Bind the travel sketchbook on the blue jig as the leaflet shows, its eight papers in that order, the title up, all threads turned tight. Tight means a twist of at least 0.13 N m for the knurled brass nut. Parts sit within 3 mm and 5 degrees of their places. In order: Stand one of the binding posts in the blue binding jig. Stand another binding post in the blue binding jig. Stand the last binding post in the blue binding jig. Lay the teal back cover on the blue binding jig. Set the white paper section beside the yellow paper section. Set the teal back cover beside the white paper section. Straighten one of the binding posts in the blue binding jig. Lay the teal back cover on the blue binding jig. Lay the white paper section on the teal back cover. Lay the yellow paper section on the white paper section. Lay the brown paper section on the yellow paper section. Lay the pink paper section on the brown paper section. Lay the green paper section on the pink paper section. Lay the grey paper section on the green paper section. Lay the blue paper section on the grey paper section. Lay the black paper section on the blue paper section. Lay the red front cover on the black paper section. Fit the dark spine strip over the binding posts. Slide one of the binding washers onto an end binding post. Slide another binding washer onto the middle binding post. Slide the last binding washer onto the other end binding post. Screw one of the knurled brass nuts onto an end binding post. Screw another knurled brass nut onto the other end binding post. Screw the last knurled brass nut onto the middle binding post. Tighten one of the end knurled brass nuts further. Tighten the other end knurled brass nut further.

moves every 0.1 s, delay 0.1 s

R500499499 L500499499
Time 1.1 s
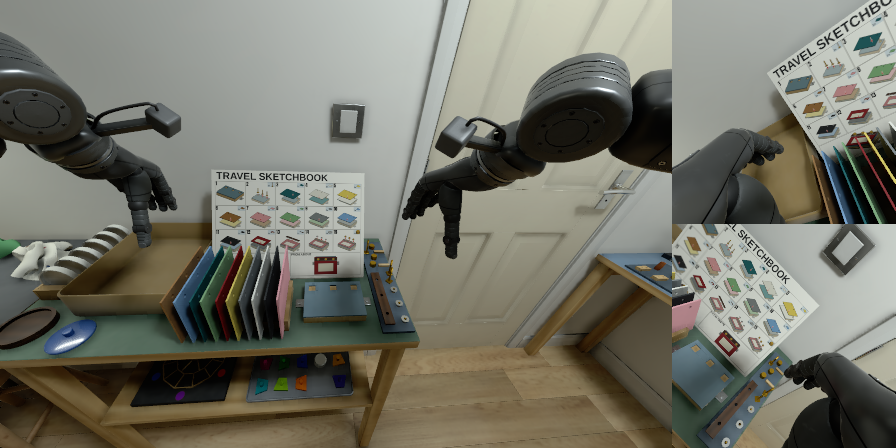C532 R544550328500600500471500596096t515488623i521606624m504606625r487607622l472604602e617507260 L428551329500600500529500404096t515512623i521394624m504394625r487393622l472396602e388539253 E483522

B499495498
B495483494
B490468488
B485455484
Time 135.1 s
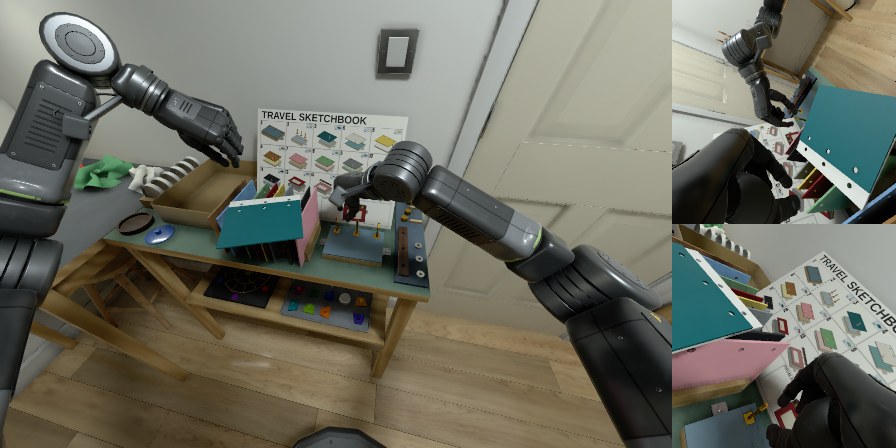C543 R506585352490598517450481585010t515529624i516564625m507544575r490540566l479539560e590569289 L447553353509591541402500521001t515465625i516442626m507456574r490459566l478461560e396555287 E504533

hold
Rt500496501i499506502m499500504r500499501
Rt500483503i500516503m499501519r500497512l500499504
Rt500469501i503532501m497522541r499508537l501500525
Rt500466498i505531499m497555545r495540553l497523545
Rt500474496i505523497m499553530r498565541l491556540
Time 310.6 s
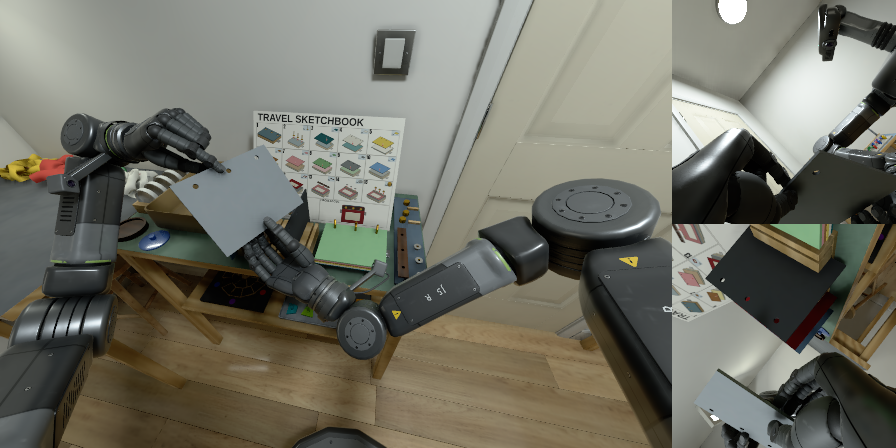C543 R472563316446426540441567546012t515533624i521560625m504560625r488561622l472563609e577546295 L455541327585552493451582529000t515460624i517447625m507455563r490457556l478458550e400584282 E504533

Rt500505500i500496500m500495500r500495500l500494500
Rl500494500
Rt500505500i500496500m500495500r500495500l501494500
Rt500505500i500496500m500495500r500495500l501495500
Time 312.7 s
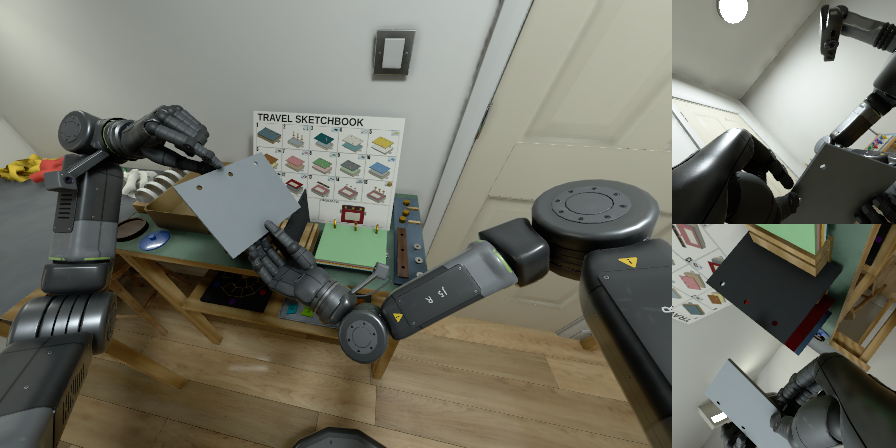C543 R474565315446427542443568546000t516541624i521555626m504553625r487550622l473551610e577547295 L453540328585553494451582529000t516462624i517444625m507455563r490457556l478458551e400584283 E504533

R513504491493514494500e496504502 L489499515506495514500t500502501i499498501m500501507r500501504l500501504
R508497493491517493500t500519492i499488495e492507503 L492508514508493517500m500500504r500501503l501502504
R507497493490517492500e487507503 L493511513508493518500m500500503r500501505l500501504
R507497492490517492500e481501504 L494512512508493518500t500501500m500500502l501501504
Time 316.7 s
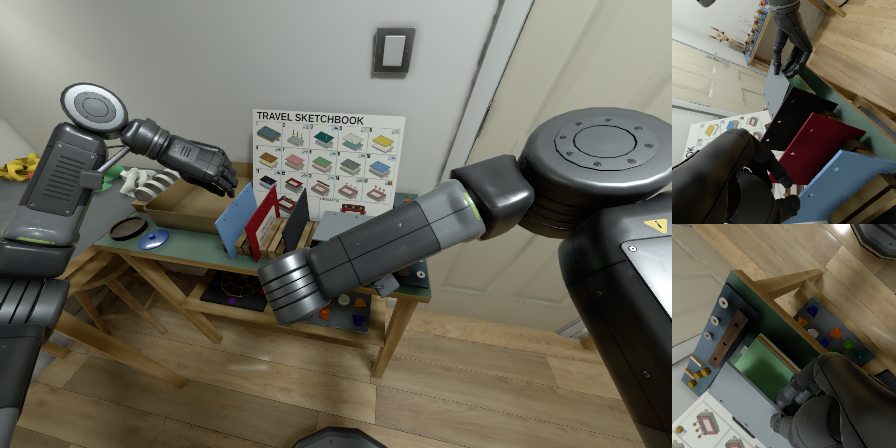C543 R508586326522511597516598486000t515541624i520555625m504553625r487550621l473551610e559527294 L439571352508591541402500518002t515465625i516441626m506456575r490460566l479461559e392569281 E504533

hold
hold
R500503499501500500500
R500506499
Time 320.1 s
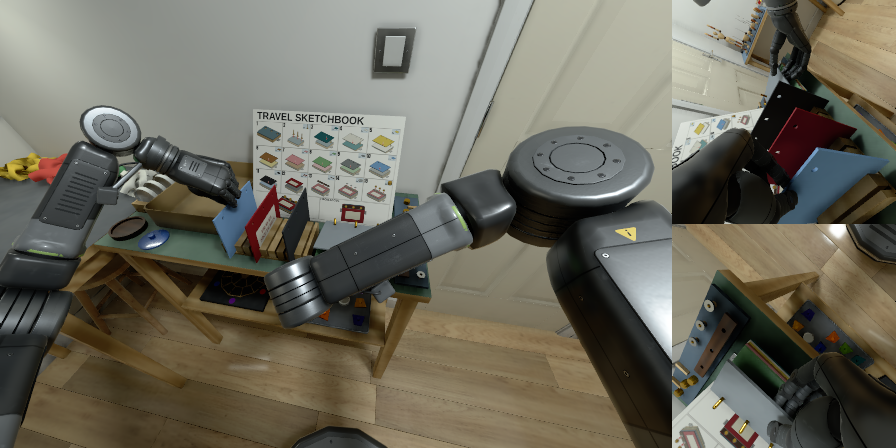C543 R508593326521513597515597483013t515533625i521561626m504561625r487561621l472563609e559532295 L439577352508591541402500518000t515460624i517447625m506456568r491460559l479460554e391573279 E504533

R494482472501499501500m500500501e491496498 L500445499
R492480474505495503500m500498500e497495499 L500440499m500500497l500499498
R492483481508490505500r500499500 L502439498t502486495i501516493r499499499
R492489488511486506500 L502441498e511460513
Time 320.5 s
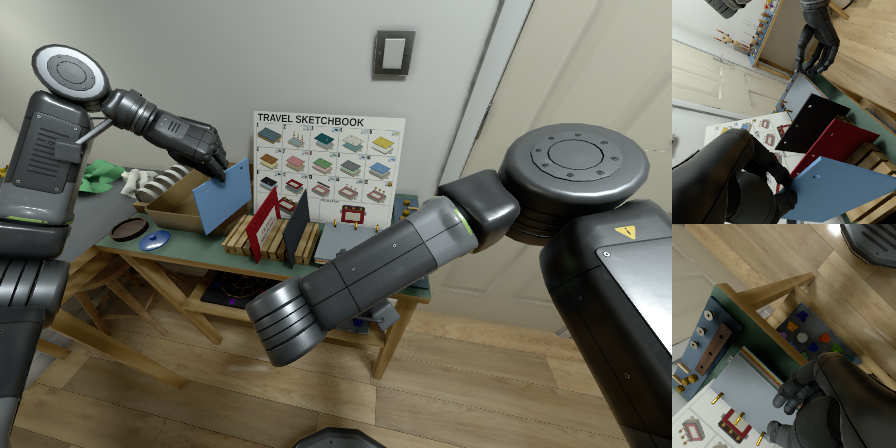C543 R505588316517511598514598487014t515533625i521561626m504562626r487562621l472563609e557531295 L439557352508591541402500518000t515459624i518447626m506456564r491459557l479459552e394564285 E504533

R493491494512485507500 L503444497500500498500t503486495m500499499r499499499e508458509
R493494496512484507500 L504457492498502493500e505473504
R493495496511484507500e512504501 L506474486495505487500e502491502
R493495496511484507500e512506501 L508489483493507484500
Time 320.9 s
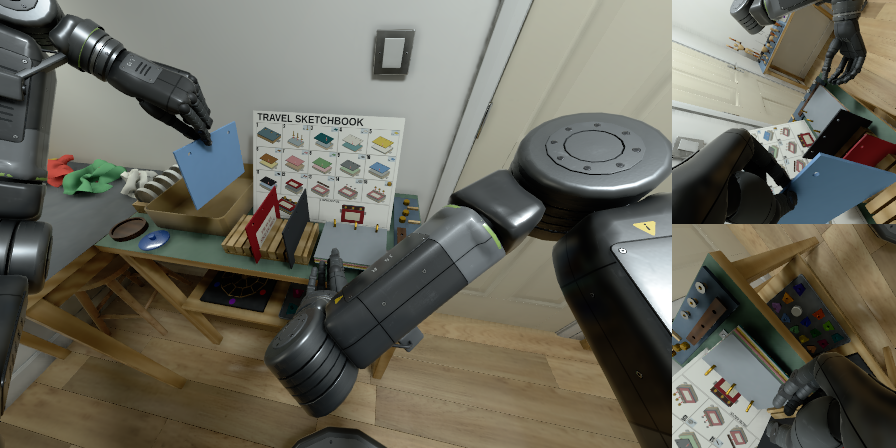C543 R501584314497496600506600504013t515533625i521561626m503561626r487561621l472563609e559528294 L440539351514591540402506520000t514460624i516447625m506455563r490458556l478459551e398550289 E504533

R493495497511485507500e511506501 L509498483492507483500
R493495497512484507500 L510502483492507482500
R493495497512484507500 L509503483492507482500
R493495497512484507500 L509503482492507482500
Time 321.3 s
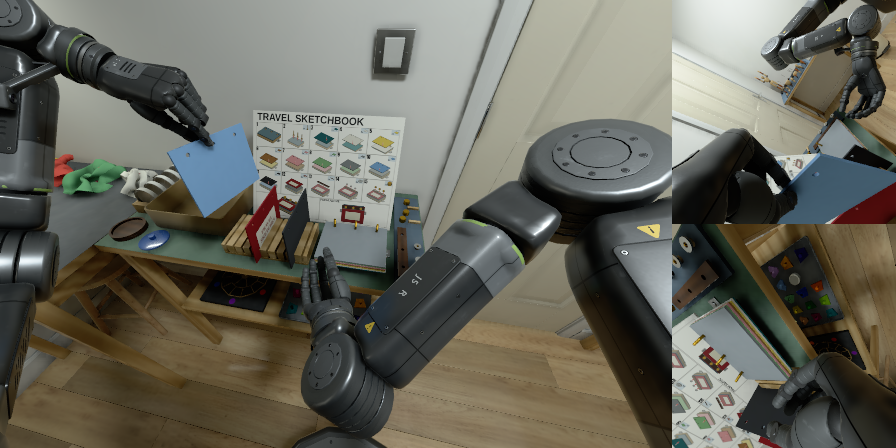C543 R497582313478480595494598519013t515533625i521561626m503561626r487561621l472563609e563530294 L444538344538588528409530527000t514460624i516447625m506455563r490458556l478459551e397554288 E504533

R492494497511485508500e514509501 L510503482492507482500
R492495497511485507500e521518503 L510504482492507482500
R493495498511484507500e525524501 L510504483493507482500
R493495498512484507500e526526500 L511504483492507482500
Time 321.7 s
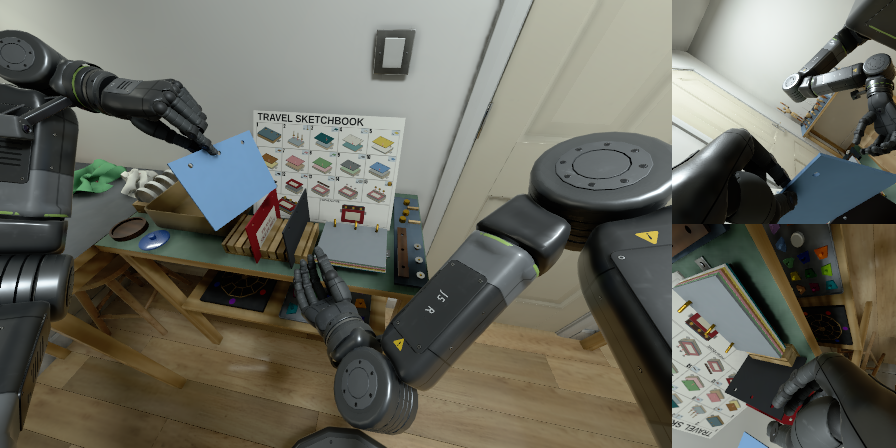C543 R493580312462464585480593530013t515533625i521561626m503561626r487561621l472563609e568533295 L448539337559579515421553530000t514460624i516447625m506455563r490458556l478459551e396564286 E504533

R492494498512484508500e528525499 L511504483492507482500t504485494i502514494r500499499
R492494498513484507500e526525498 L511504483492507482500e507532495
R492494498513484507500e522519496 L510504483493507483500e509532495
R491494498512484507500 L509503485493506485500
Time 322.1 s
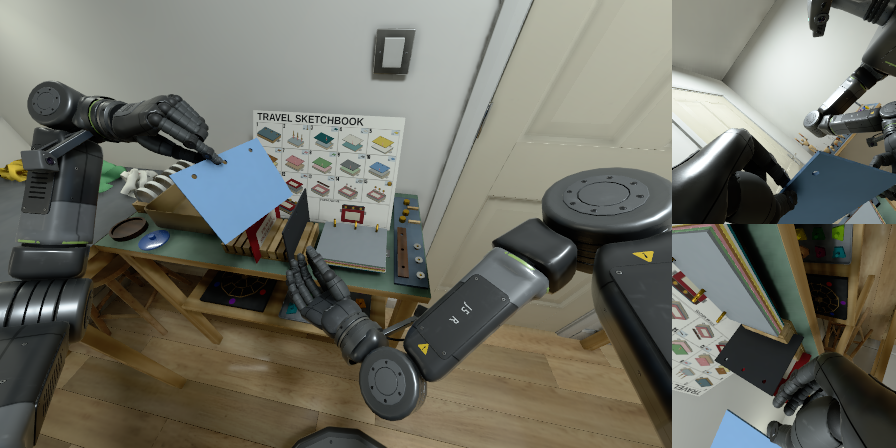C543 R489577311450448569464585538013t515533625i521561626m503561626r487561621l472563609e578542295 L452540331577564502439573530000t515459624i516447625m506455563r490458556l478459551e396575284 E504533

R491494499512484507500 L507502487495505488500
R489491500512484507500 L504501492497503492500
R486488502511485507500e509509497 L503500495
R484484506508490505500e506507499 L502499498499501499500
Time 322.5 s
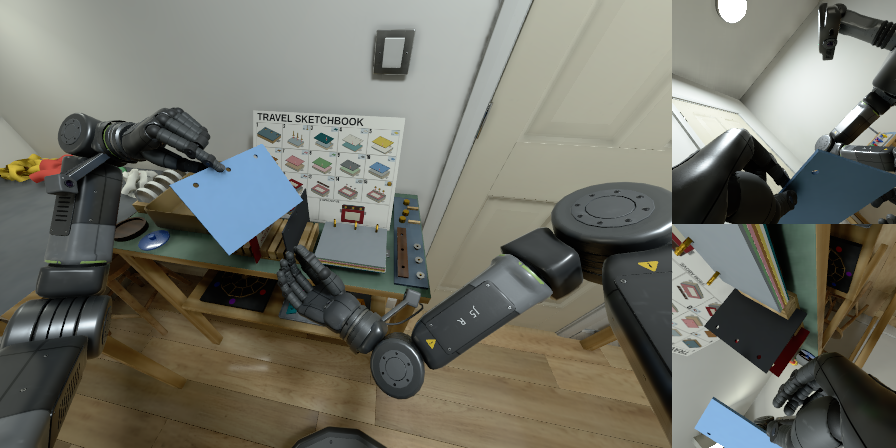C543 R485574311444434549448575542013t515533625i521561626m503561626r487561621l472563609e584546293 L454541327585552494452583529000t515459624i516447625m506455563r490457556l478459551e399584282 E504533

R485482508504494503500e501502500
R490486505e498497501
hold
R500498499
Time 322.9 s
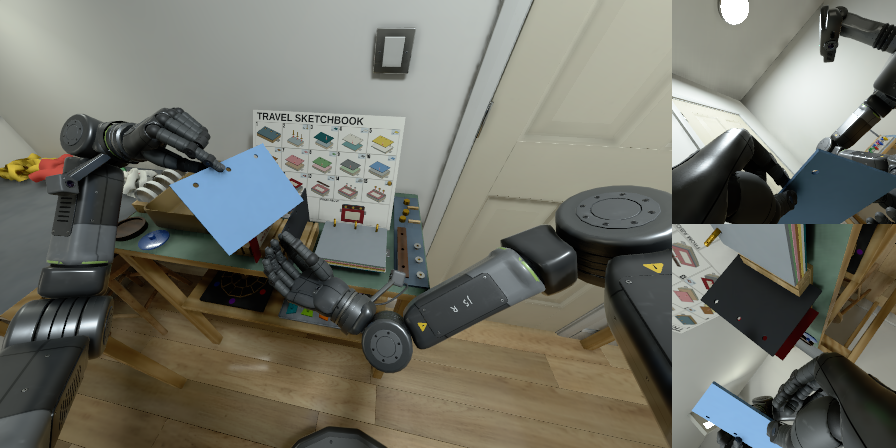C543 R479569313443429541442571541013t515533625i521561626m503561626r487561621l472563609e585547293 L455541326585552493452583528000t515459624i516447625m506455563r490457556l478459551e399584281 E504533

hold
hold
R493493503502500502500
R485487507503500503500
R482483509
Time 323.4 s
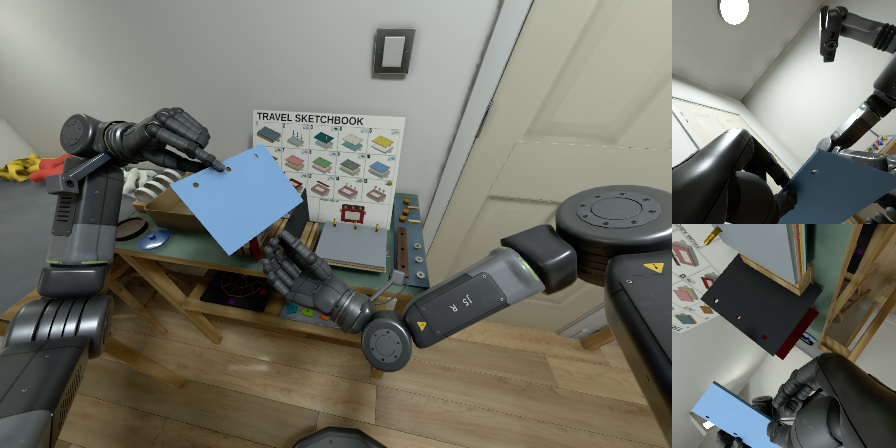C543 R479568313443429541442570541013t515533625i521561626m503561626r487561621l472563609e584547293 L455541326585552493452583529000t515459624i516447625m506455563r490457556l478459551e399584282 E504533

R486483509
R492487505
hold
Lt505486495i503515494
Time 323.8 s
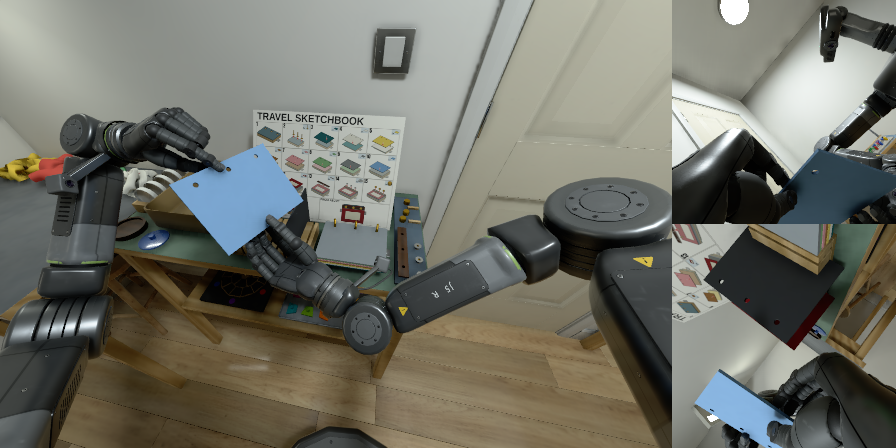C543 R473563317445427540441568543013t515533625i521561626m503561626r487561621l472563609e580545294 L455541326585552493452583529000t515459624i516447625m506455563r490457556l478459551e399584281 E504533

Rt500504500i500496500m501496500r500498500l500496500
Rt500506500i500494500m501494500r500496500l500494500
Rt500506500i500494500m500494500r500495500l500494500
Rt500506499i500493499m500494499r500495500l501494500
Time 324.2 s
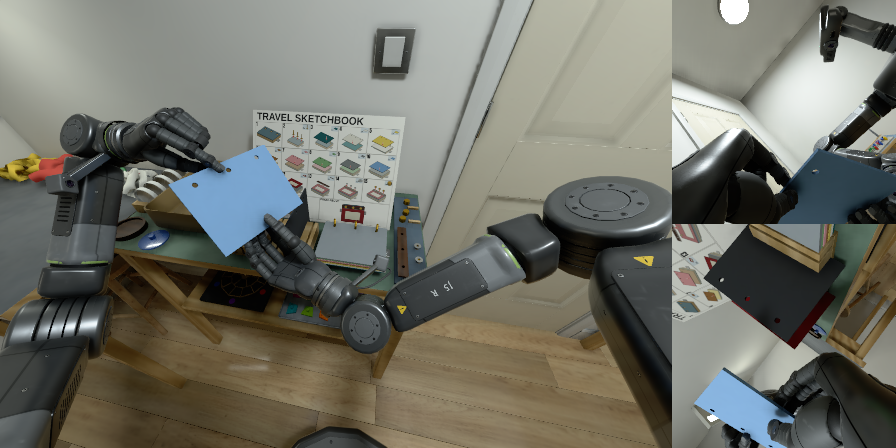C543 R473563316444427540441568543008t515535625i521558626m504558626r487559621l472560610e579545294 L455541326585552493452583528000t516459624i518447626m506455563r490457556l478459551e399584281 E504533

Rt500505499m500497499r500495500l501495500 Lt503489496i501512495
Rt500508497i500496498r500493500l500495500 Lt501496499i500504499
Rt501516494i499493497m500497498 Lt500501500i500499500
R501499499t502521491i499490495m500495497r501497499 Lt500501500i500499500
